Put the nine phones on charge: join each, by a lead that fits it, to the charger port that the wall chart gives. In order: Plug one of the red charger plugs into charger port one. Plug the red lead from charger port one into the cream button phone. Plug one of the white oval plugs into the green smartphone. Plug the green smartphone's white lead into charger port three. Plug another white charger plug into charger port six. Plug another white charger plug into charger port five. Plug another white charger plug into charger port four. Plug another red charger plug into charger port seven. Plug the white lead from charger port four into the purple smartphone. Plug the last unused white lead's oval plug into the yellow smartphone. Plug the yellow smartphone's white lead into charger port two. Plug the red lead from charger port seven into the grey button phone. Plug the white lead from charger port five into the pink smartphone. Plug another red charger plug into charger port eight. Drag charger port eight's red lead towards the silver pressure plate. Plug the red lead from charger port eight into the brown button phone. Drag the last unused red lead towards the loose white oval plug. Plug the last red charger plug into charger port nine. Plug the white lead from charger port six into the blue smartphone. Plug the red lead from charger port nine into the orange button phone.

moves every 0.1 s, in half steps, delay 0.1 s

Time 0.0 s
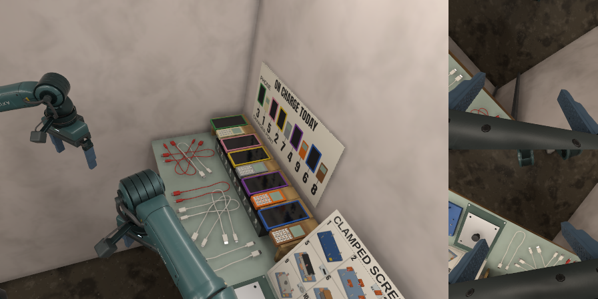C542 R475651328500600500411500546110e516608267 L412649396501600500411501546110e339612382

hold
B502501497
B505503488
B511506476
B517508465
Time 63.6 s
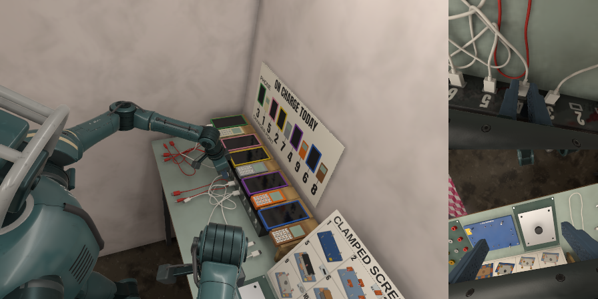C542 R509651305500600500466500594110e498608232 L520709445532594511465500594015e428651452

L518500507
L520500509
L514500506
hold
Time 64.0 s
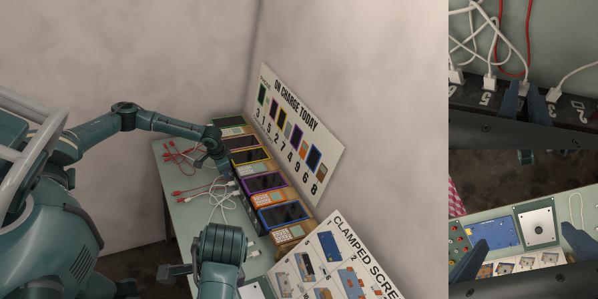C542 R509651305500600501466500594110e498608232 L521709445531594511465500594015e430651451

hold
L507500504501500499500
L501500501500500500512
L500500500
hold
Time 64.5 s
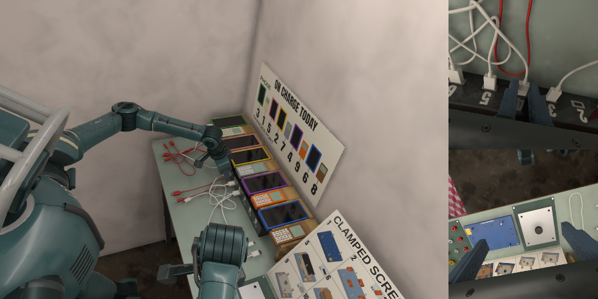C542 R510651305500600500466500594110e498608232 L522709445530595511465500594025e430651451

hold
hold
L497496500
L494488497500502500500
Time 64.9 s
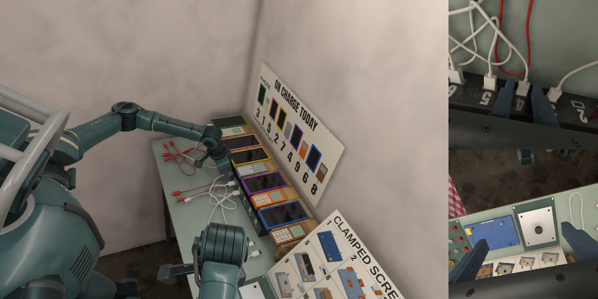C542 R510651305500600500466500594110e498608232 L522709445531595511465500594027e430651451

L486474494500516500500
L476466490500534500500
L466470485500560500500
L459478481500582500500
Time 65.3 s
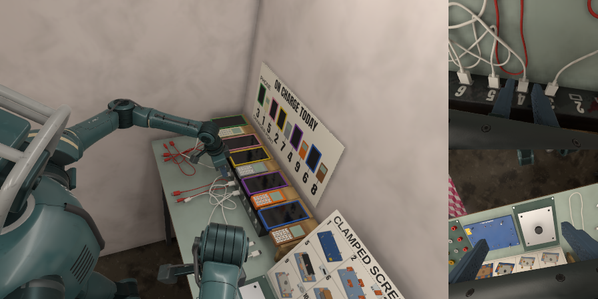C542 R510651305500600500466500594110e498608232 L518704444532594507478500598027e426649453

L457486478500592500500e457490513
L455490477500596500500e470488509
L454492475500596500500
L454496475500594500500
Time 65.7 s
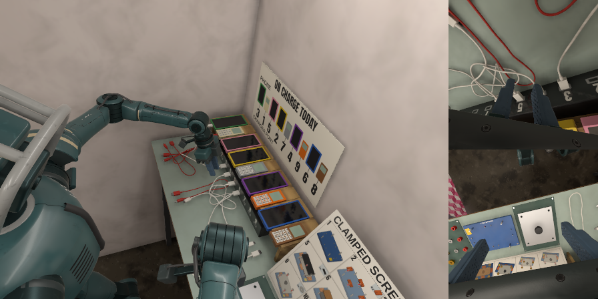C542 R510651305500600500466500594110e498608232 L509700439530594486544500590027e417647456

L454498475500594500500
L454498475499594501500
L454500475499596501500
L455502477500596500500e514498497
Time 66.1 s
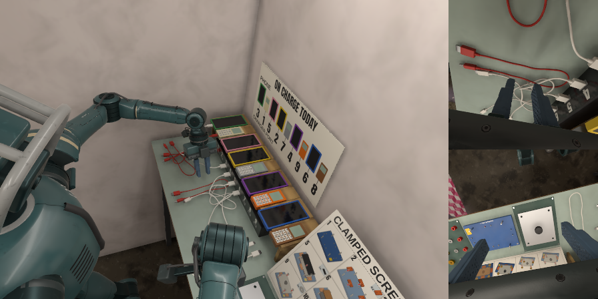C542 R510651305500600500466500594110e498608232 L497699433510594468596500529027e416648456

L452502477500594500500e514498497
L452502474500596500500e516502496
L454506475500594500500e516500496
L455508477500594500500e516500496
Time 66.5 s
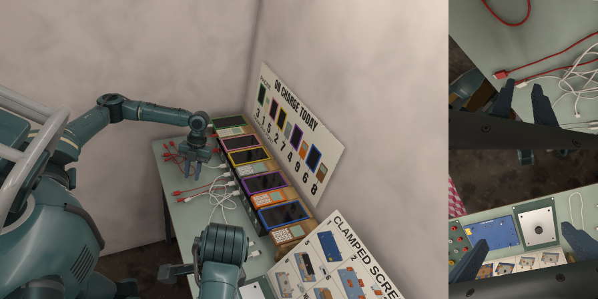C542 R510651305500600500466500594110e498608232 L486700428486594469591500458027e419648456

L457512478500594503500e513504496
L461518480500588503500e513504496
L475516485500562500500
L487510493500534500500
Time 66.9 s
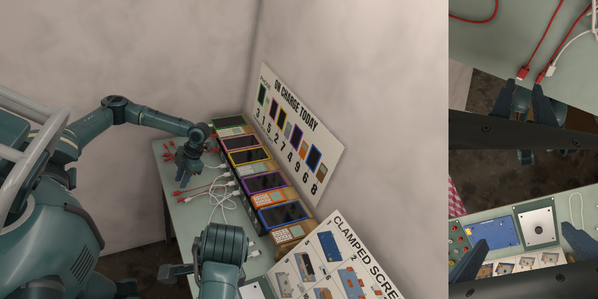C542 R510651305500600500466500594110e498608232 L478702424470594483549500413027e422648455

L494506497499516501500
hold
hold
hold
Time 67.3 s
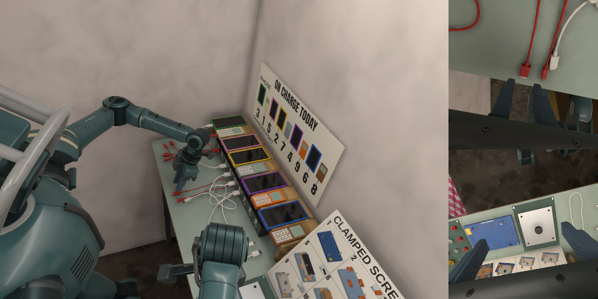C542 R510651305500600500466500594110e498608232 L476704423468594488534500406027e422649455

L501506501501498499500
L501516501
L501532501500498500500
L503542500500498500500
L503536500
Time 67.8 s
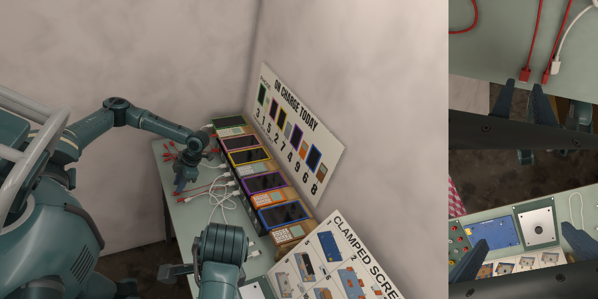C542 R510651305500600500466500594110e498608232 L477709423468594488535500406027e423651454

L501524501
L501514501
L500508500
hold
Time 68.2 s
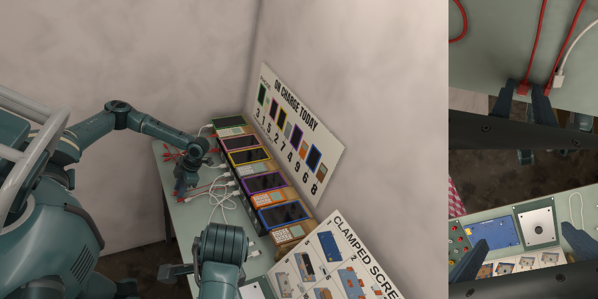C542 R510651305500600500466500594110e498608232 L477714423468594488536500407027e423652454

L500502500500498500480
hold
hold
hold
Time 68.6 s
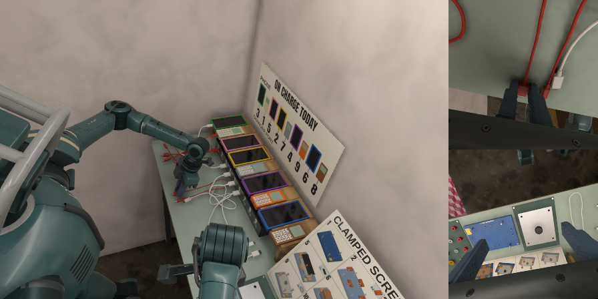C542 R510651305500600500466500594110e498608232 L477714423469594488536500407016e423652454

L499502501
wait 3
L500494500
L501486501500496500500
L507470499501478499500
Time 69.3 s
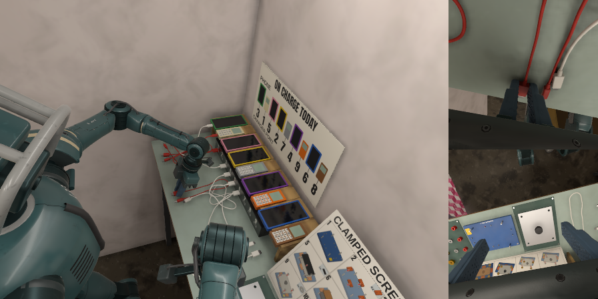C542 R510651305500600500466500594110e498608232 L477713423469594488537500407015e423652454

L514460495500458500500
L527464491500436500500
L541472488500416500500
L550478485499408499500e497490503
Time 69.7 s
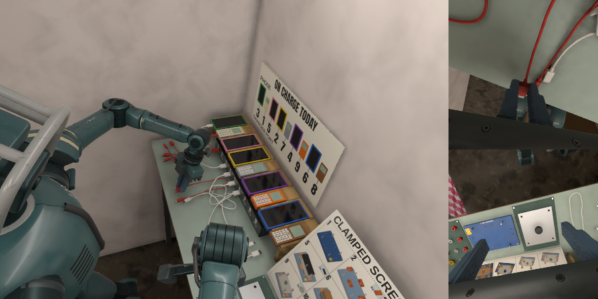C542 R510651305500600500466500594110e498608232 L480706422474594479563500423015e422651454

L553484483499408499500
L553490483500408500500
L553494483500408500500
L555494483499406499500
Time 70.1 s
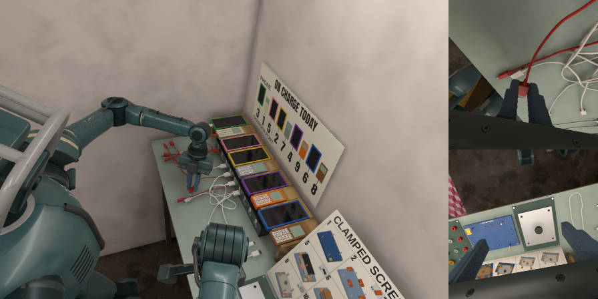C542 R510651305500600500466500594110e498608232 L493702418497594467600500491015e421650455

L554496484499406499500
L554498484500406500500e507496499
L555500485500406500500
L557502484500406500500
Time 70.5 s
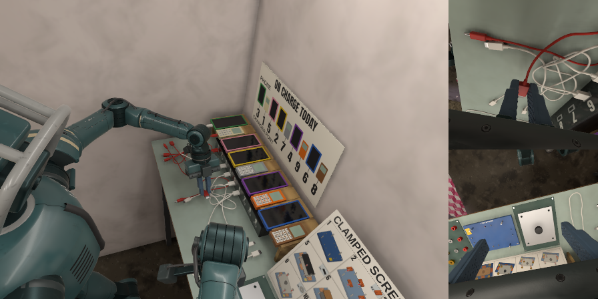C542 R510651305500600500466500594110e498608232 L504702415517594471586500552015e422650454

L554504484500408500500
L554504487500408497500
L554508490500406497500
L552514491499408499500e566508464
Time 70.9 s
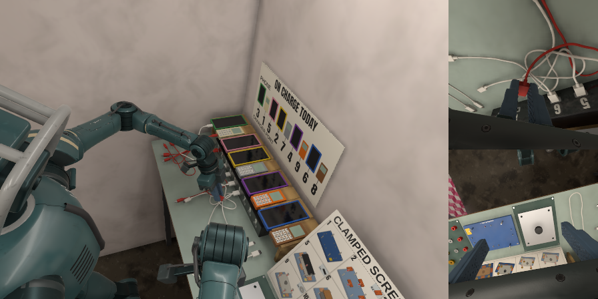C542 R510651305500600500466500594110e498608232 L518703411533594493522499598015e434652449

L548518492500416500500e564508460
L541520499500438500500e550510465
L530524505500466500500
L517518506499486499500
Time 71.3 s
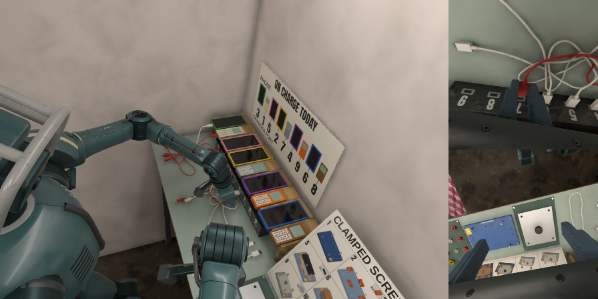C542 R510651305500600500466500594110e498608232 L528707410532594511468499595015e445654442

L508510503
hold
hold
L500500500
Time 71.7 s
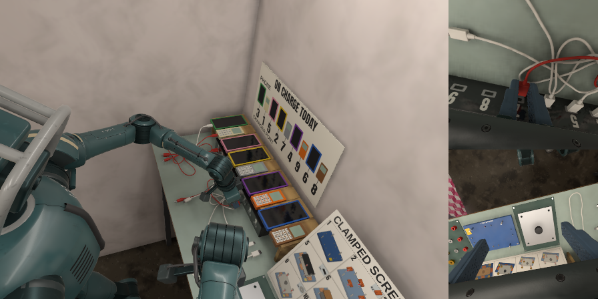C542 R510651305500600500466500594110e498608232 L530709410532594512465500594015e446655441

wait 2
L501500501
L504500501500500503500
L506502500
L508502500
